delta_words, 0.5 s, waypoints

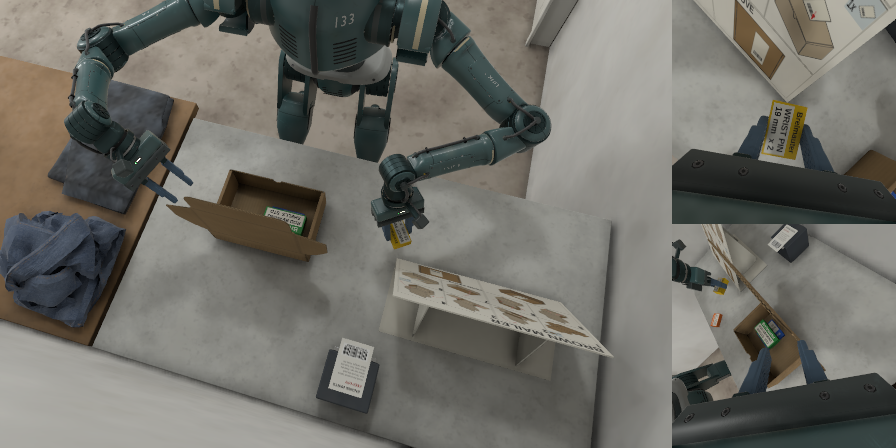R -347 873 385, 57 77 -30, -66 20 -72, 38. L 129 1042 344, 10 95 -29, -95 0 -32, 44. Base. Camera 1951, -2 94 33, 100 2 0

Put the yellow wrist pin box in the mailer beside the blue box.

R left 5 up 7 near 20 tipnear 19 ccw 27 tipleft 6 close 6 L left 129 up 10 away 26 cw 11 close 3 B500500500
